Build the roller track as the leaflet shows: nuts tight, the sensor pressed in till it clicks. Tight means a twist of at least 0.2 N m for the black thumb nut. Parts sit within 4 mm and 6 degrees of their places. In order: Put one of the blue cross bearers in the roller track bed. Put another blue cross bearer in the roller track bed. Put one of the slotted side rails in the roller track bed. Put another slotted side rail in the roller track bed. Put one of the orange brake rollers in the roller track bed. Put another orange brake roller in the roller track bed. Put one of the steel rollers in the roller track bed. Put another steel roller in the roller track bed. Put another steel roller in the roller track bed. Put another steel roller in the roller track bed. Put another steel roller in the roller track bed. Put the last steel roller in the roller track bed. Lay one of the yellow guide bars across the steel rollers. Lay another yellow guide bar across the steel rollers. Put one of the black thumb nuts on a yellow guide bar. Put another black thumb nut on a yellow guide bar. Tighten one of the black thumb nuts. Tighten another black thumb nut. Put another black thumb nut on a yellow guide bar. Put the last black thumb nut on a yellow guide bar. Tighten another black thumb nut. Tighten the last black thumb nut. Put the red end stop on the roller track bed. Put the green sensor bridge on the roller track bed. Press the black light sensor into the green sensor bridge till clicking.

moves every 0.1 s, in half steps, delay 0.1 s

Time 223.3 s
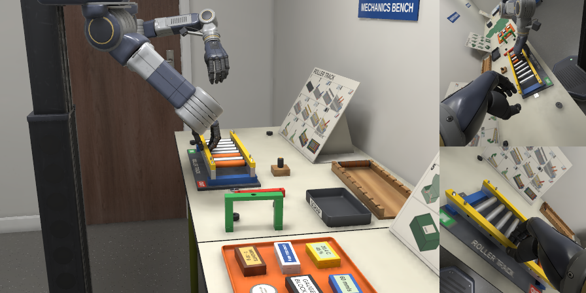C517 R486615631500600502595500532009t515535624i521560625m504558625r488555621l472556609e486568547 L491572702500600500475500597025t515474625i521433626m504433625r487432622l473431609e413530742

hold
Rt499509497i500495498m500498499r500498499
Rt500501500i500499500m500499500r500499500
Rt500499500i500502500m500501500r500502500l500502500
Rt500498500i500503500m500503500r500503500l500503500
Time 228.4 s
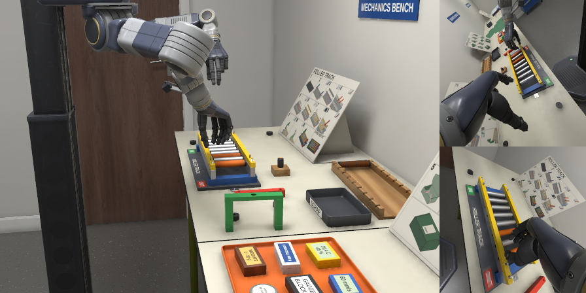C517 R492604606500600501558499581026t515526624i521567625m504567626r487567621l472569609e483528509 L491572702500600500475500597096t515512623i524396625m506394625r490460566l478461561e413530742

Rt500479502i502523502m501518502r501483487l503488496 Ll501500499
Rt500468499i502533499m502530501r502472466l507473481
Rt500469497m502530499r502478455l507471463
Ri501516497m502523497r502491461l505484460
Ri501507498m501512498r500500479l501496472
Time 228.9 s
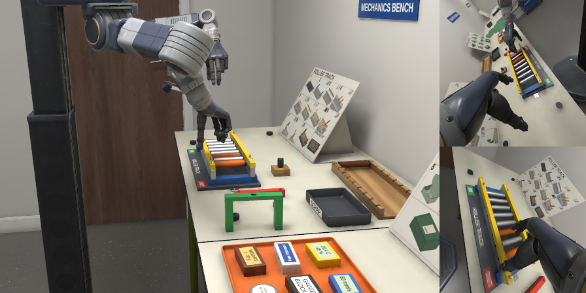C517 R492604606500600501558499581096t515490624i523602625m506601626r490539575l479538575e483528509 L491572702500600500475500597096t515512623i524396625m506394625r490460566l479461560e413530742

Rr500501493l500501486
Rr500500498l500500495
Rr500500498
Rl500500498
Rl500500499
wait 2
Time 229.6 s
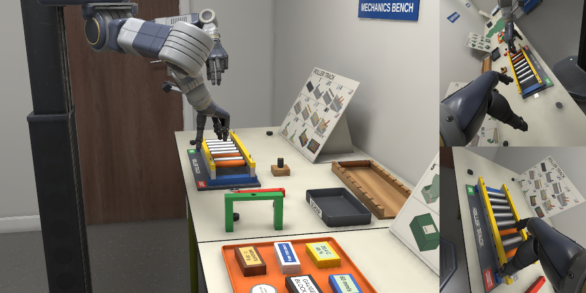C517 R492604606500600501558499581096t515488623i524606624m506606625r490540566l478539560e483528509 L491572702500600500475500597096t515512623i524396625m506394625r490460566l479461560e413530742

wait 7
Re487524492
Re471550484
Re464558485
Re462560489
Re465554493
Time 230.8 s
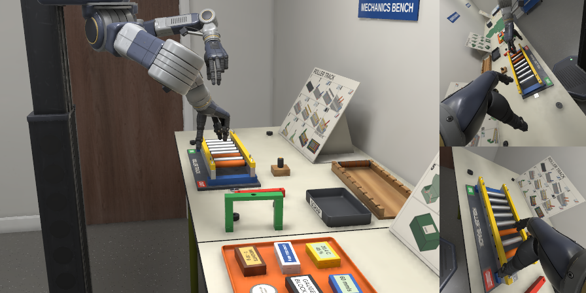C517 R491604606500600501558499581096t515488623i524606624m506606625r490540566l478539560e475540506 L491572702500600500475500597096t515512623i524396625m506394625r490460566l479461560e413530742

Re480532497
hold
hold
hold
hold
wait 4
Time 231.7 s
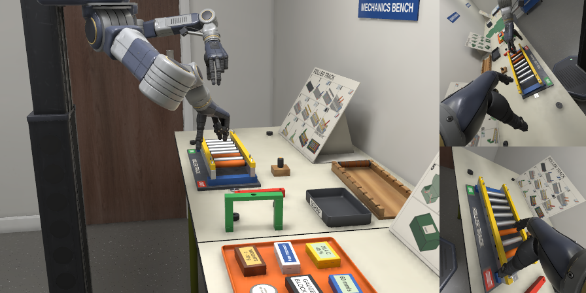C517 R492604606500600501558499581096t515488623i524606624m506606625r490540566l478539560e472544505 L491572702500600500475500597096t515512623i524396625m506394625r490460566l479461560e413530742

hold
R499482496500496500500t500509501i500491501m500495500 L501492502500494500500t500490501i500505500m500505500
R499468488500490500500t500516501i500484501m500488500 L507488502500488500500t500484501i500512500m500512500
R503472473500480500500t500515501i500485501m500488500 L513496508500478500500t500485501i500510500m500512500
R506484458500472500500t500512500i500487500m500488500 L518510511500470500500t500488500i500506499m500512500
R507498450501466502500t500513500i500487500m500488500 L523518511500466500500t500486500i500508499m500512500e487504500
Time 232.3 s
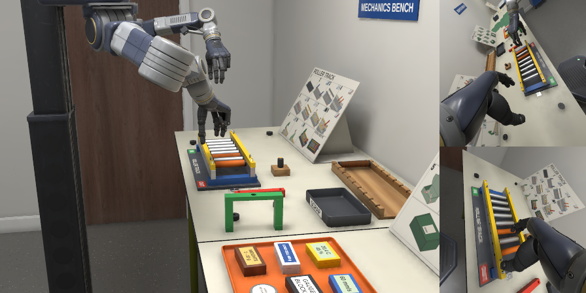C517 R492599601500600500546500589072t515504624i524588625m506593625r490540566l478539560e472528501 L494572704500600499460500592073t515496624i523408626m506407625r490460566l479461560e412530742

R507506450501464502500t500513500i500488500m500488500e504374502 L523522511502464499500t500487500i500511500m500512500e492500499
R511508454500468500500t500506500i500495500m500488500e506406511 L521520512502468499500t500494500i500511500m500512500
R512510459499474498500t500503500i500496500m500495500e488472497 L517518510500472500500t500497500i500505500m500505500
R509514458499472498500t500502500i500498500m500495500e463536473 L517518510500472500500t500498500i500505500m500505500
R505516454502466499500m500499500e451562467 L520520510502468499500t500499500i500501500m500501500
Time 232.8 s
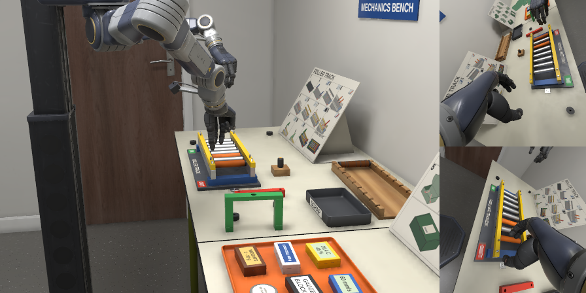C517 R496601588500600499518501598048t515515624i524577625m506579625r490540566l478539560e468513498 L501578708499600500434500575048t515484624i523420626m506421625r490460566l479461560e410531742

R505518449503464500500t501500500m500498500 L523522511500464497500t501493499i500504499m500504499r500500499l500500498
R507518450500462500500t501503500i500498500m500498500 L524524512499464498500t501500500i500501500m500501500r501500500l500500499
R509518451500462500500t500501500i499500500 L522524513500464500500t500493499i500505499m500504499r500500499
R509518451500462500500i500501500 L524524515500464500500t500502500i500501500m500500501r500500501l500500501
R509518448500462500500i500501500e502520503 L525524514502464499500e510490503
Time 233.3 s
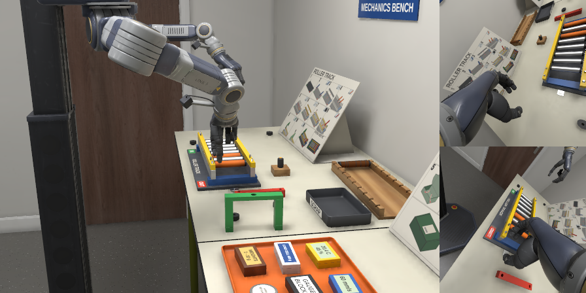C517 R498606574500600501483499598043t515518624i523576625m506576625r490540566l478539560e460527494 L508584711500600499412500548039t515479624i523425625m506425625r490460565l479461559e410532741

R509520448499464498500e509514506 L524524512502464499500
R509520448499464498500e513514508 L521522512502464499500
R509518448498464501500e520510510 L522522513500462500500
R507518450498464501500e523504511 L524524512500462500500
R509520451499462498500 L525524514502464499500
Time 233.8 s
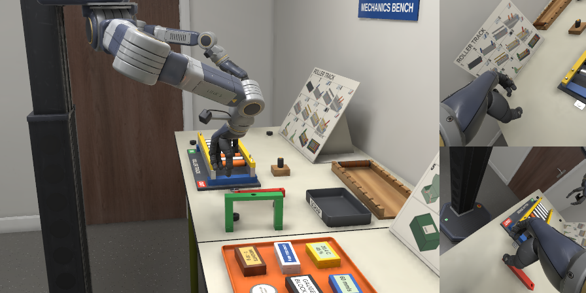C517 R501612560499600501450499586044t515518624i524576625m506576625r490540566l478539560e463530496 L515592715499600500401500514043t515482624i523424625m506424626r490460566l478461560e415530742

R510520450499462498500 L525524514502464499500
R509518448499464498500 L522524513500462500500
R508518447498464501500 L522524513500462500500
R507518450498464501500e529500516 L522524513500464500500
R509518451499464498500e529498516 L524524512500464500500
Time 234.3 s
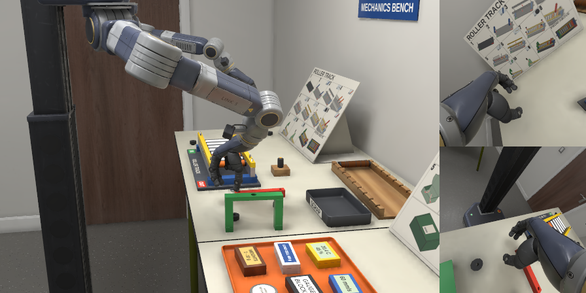C517 R504617546499600501423499563044t515518624i524576625m506576625r490540566l478539560e468532499 L522599719499600499402499479043t515482624i523424625m506424626r490460566l478461560e423535741

R509518448499464498500e526500515 L524524515502462499500
R509520451500464500500 L522522513502462499500
R507520452500466500500 L524522512500464500500
R506520461497472500500 L525524514500464500500
R503520473497480500500 L522524513502464499500
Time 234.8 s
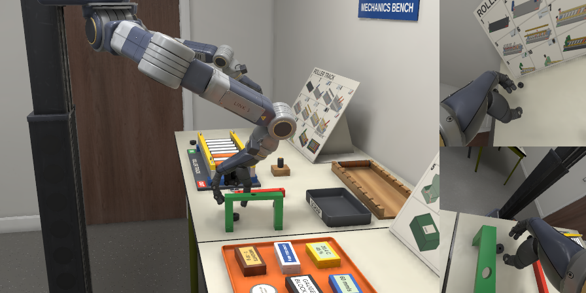C517 R507623533500600500406500535044t515518624i524576625m506576625r490540566l478539560e474533503 L529606723499600499416499446043t515482624i523424625m506424626r490460566l478461560e433543737

R502518486500488500500 L522524513502464499500e546516481
R498510494 L522524513500464500500e549512479
L522524513500464500500e550518473
L522524513500464500500e550518470
L525524514502464499500e552512469
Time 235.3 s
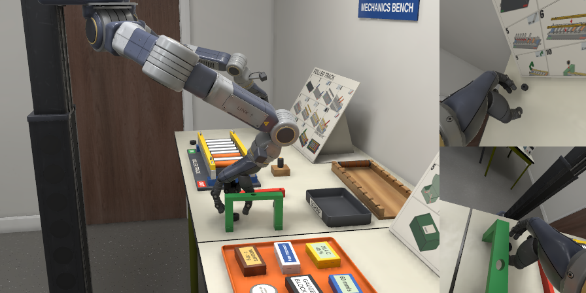C517 R507626531500600500405499530044t515518624i524576625m506576625r490540566l478539560e475534504 L536613727500600499439499420043t515482624i523424625m506424626r490460566l478461560e445547730

L525524514502464499500e555510467
L522522513500464500500e555508464
L522522513500464500500
L522524513502464499500
L521524512502466499500
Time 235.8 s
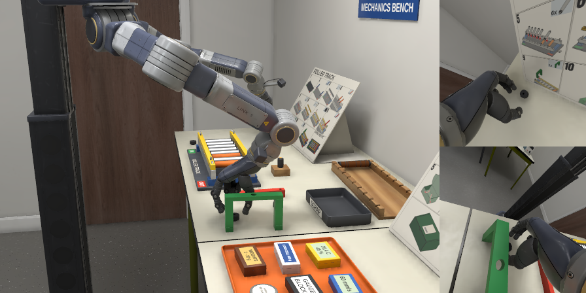C517 R507626531500600500405500530044t515518624i524576625m506576625r490540566l478539560e474534504 L543620731500600500471500404043t515482624i523424625m506424626r490460566l478461560e459550720

L517524510500472500500
L510522507500482500500
L505518506502490499500
R498498501 L500508503
hold
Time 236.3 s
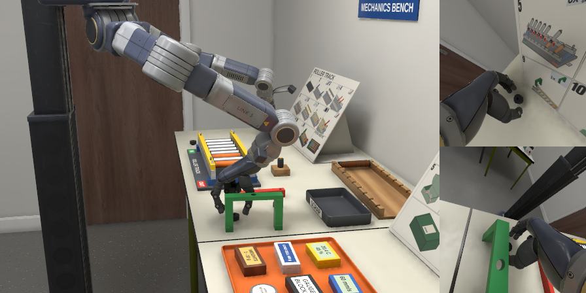C517 R507626531500600500405500530044t515518624i524576625m506576625r490540566l478539560e474534504 L547625733500600500486500401043t515482624i523424625m506424626r490460566l478461560e467551712

L497498500500500500500
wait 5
R498498501
hold
hold
R497508502499500498500t500503500i500498500m500497500 L496510505t500498500i500502500m500503499
R498518504t500505500i500495500m500495500 L496520508t500496500i500504500m500506499
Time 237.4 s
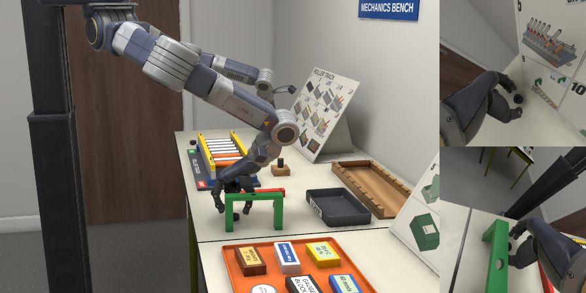C517 R507626531500600500405500530044t515518624i524576625m506576625r490540566l478539560e475535504 L547626733500600500486500401043t515482624i523424625m506424626r490460566l478461560e467552712

R498522504m500495500 L496522505
R498518501t500504500i500495500m500495500e510508510 L498518501t500497500i500504500m500504500
R497510500t500504500i500495500m500495500 L498510501t500497500i500504500m500504500
Rt500504500i500495500m500495500 Li500504500m500504500
Rt500504500i500495500m500495500 Lt499497500i500504500m500504500
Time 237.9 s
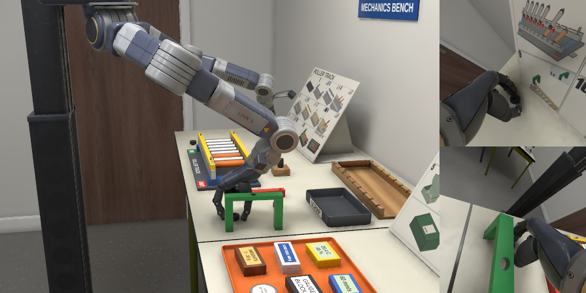C517 R507630531500600500405500530031t515523625i524569625m506568625r490540566l478539560e476536505 L547630734500600500487500401032t516478624i523430625m506431625r490460566l478461560e468553710

Rt500505500i500495500m500495500 Lt499497500i500504500m500504500
Rt500506500i500495500m500495500 L497500500t500497500i500504500m500504500
Rt500506500i500495500m500495500 Lt500496500i500504500m500504500
Rt500507500i500495500m500495500 Li500504500m500504500
Rt500502500i500499500m500495500 Lt500496500i500504500m500504500
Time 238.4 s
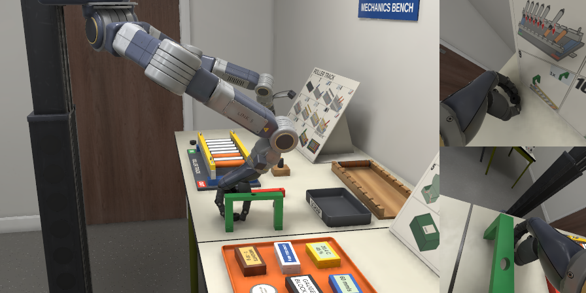C517 R508630531501600500405501530020t515527625i524562626m506561626r490540566l478539560e476536505 L547630734500600500486500401022t515474624i523436625m506437625r490460566l478461560e468553710

Rt501507498i499497499m500498499 Lt500499500i500504500m500504500
Rt501515496i499494498m500495497r500501498l500500498 Li501500500m500500501
R497500502t502523493i498491497m499493496r500500497l501500497 L497498500t500492498i500502499m500503498r500500499l501500499
R496488511t502523492i498490496m499491495 L492488493500504500500t501484496i499505498m500505497r500500497l501500497
R492474523500502500500t502523493i498489496r500500497l501501497 L488476487500510500500t502479494i498509497m499509496
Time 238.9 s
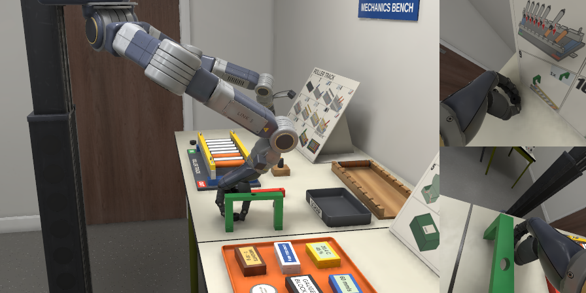C517 R507630532500600500405500530017t515529625i524562626m506560625r490540564l479539558e475536505 L546630733500600500486500401019t515473624i524438625m506439625r490460566l479461559e467553711

R487466550500504500500t501515496i499491497m500493497r500500497 L481472477500520500500t501487497i499506498m499506498r500500497
R480464574500506500500i499490497l501500498e510486503 L473474467500528500500i499507498m500507498r500500497l501500498e462494543
R478466588500506500500m500494498r500500497l500500498e516486508 L469480461500532500500t500487497i499508498l501499498
R480468594500506500500l500500498e521494514 L467482459500534500500t501484496m500508497r500500497l500500498
R492468596500506500500e529496523 L468484457498536501500t501486496m499507497r500500497l500500498
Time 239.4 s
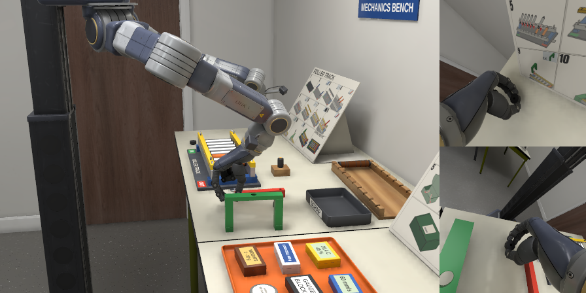C517 R503621549500600499406501534017t514529625i524561625m506560625r490540560l479540554e478532505 L540623725500600500463500407017t515472624i524439625m507440625r490460561l479460555e455552722

R502468596501506502500m500493497r500501498l500501498e539498533 L469484455498536501500t501484495l500500498
R518468594503506500500e547500543 L468482457500534500500t501486496r500499497l500499498
R533468588502506499500 L469482458500534500500t500488497i499507498m500506497l500499498
R546468583500506500500r500501498l500501499 L469482458498536501500t500487496
R553468578500506500500l500501499 L468482457498536501500r500499499l500499499
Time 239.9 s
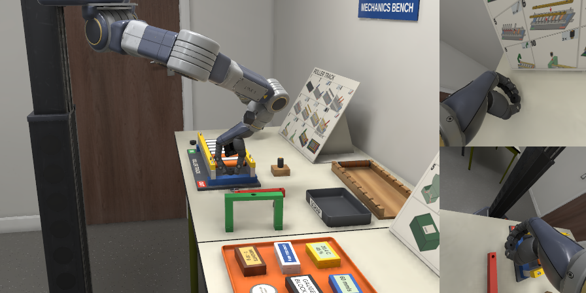C517 R508612575500600499408500540017t514529625i524561625m506560625r490541558l478541552e490532518 L532619713500600501434500425017t516472624i524438625m506440625r490460557l479460552e444551729

R554472572502506499500r500501499e545496564 L468484457500534500500t500487497l500499499
R548478561502506499500r500502499e538496561 L467484455499534498500r499498499
R534492542t502516495e527498547 L467482455498534501500
R518506524e515506531 L468482457498534501500e480480517
R507506510 L468482457500536500500e481478514
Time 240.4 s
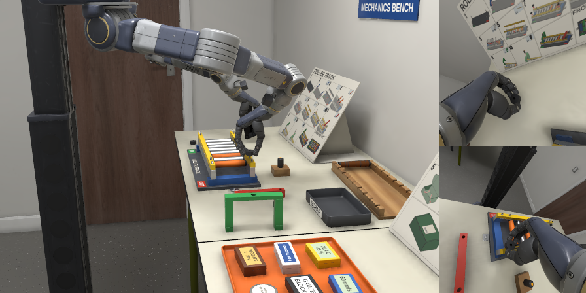C517 R521608592500600499410500544017t514529625i524561625m506560625r490543556l478542551e499532531 L523614701500600500413500451017t515472624i524439625m506440625r490458556l478458551e436547734

Rt502516496 L467482455500536500500t501486496r500499500e482476513
L467482455500534500500t501487496
L468482457500534500500
L468484457498534501500
L469484455498534501500
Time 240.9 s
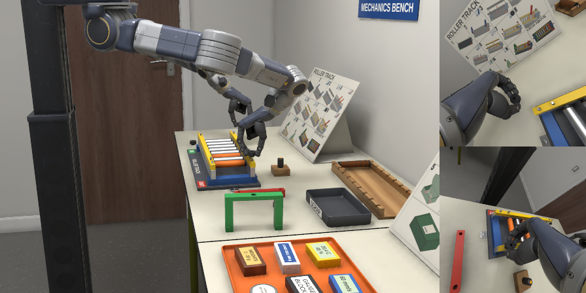C517 R521608593500600500410500544017t514529625i524561625m506560625r490543556l478542551e499532532 L515610689500600501401500483017t515472624i524438625m506440625r490457556l478458551e432541738

L472484459500534500500
L474490465500530500500e500474507
L481500474498520501500e504482505
L488508484498512501500e503496500
L494506492e503498500
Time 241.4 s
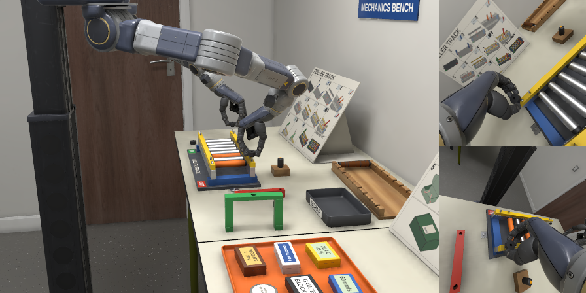C517 R521608593500600500410500544017t514529625i524561625m506560625r490543556l478542551e499532532 L509608679500600500400500509017t515472624i524438625m506440625r490457556l478458551e431537739

L496502498
hold
hold
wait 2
R499502498 L500502500
R499506498501502502500 L500504500
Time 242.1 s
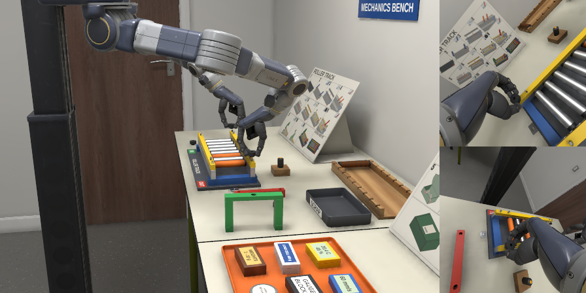C517 R521608593500600500410500544017t514529625i524561625m506560625r490543556l478542551e499532532 L508609679499600500401499510017t515472624i524438625m506440625r490457556l478458551e431537739

R499506498 L500504500502502499500
R499504498 L498504501
R497502500 L497504500
R497502500t503516495
R497502500 L497502500i498508497m500505498
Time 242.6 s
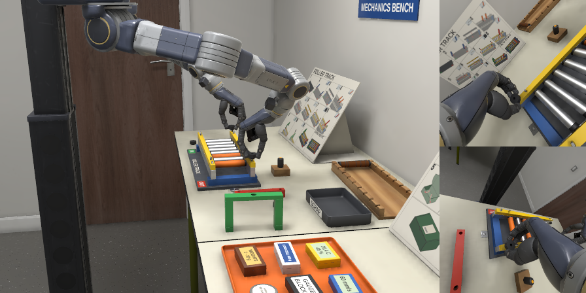C517 R521610593499600500410499544017t514529625i524561625m506560625r490543556l478542551e499533532 L508610679500600500401500511017t515472624i524438625m506440625r490457556l478458551e431538739

R499504498 L497504500
L497504500
R499502498t502517495i498490497 L497504500t501485496m500506497
Rt503519495i498489497m500492497 Lt501483495i499509497m500507497
Rt503521494i498488496 Lt502481495i499510497m500508497
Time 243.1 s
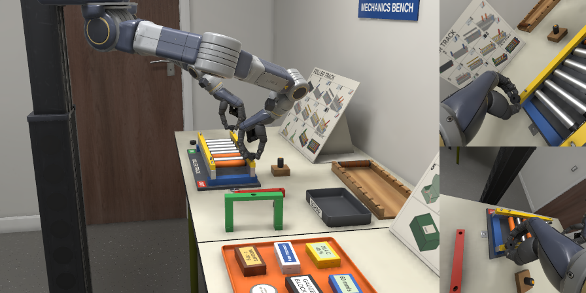C517 R521610593499600500410499544017t515529624i524562626m506560625r490543556l478542551e499534532 L508610679500600500401500511017t515472624i523439625m506440625r490457556l478458551e431538739

Rt503522493m499491496 L497504500t502481494
Ri498487495
R498500497t503521493 Lt501483494i498511496
Rt503515496i498490497m500493497
Rt503517495i498489497m500492497
Rt503519494i498488496
R498500497500502500500t503521493i498487495m500490496 L496500498500502500500
